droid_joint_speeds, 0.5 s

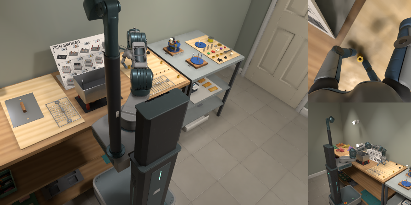R joints 49 -21 62 57 -7 59 77, 642 -349 30, 6 4 -100, -16 -99 -5, 32, tips 0 -25 158, 123 0 138, 0 25 157, -124 0 138. Torso joints 593. Base. Camera -631 461 1063, 55 -48 -68, -59 -80 9

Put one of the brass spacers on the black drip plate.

[0.00, 0.00, 0.01, 0.00, 0.00, 0.00, 0.00, 0.99, 0.000, 0.023, 0.000, 0.000, 0.000, 0.000, 0.000, -0.020, 0.001, 0.000, 0.000, 0.000, 0.000, 0.000, 0.000, 0.000]
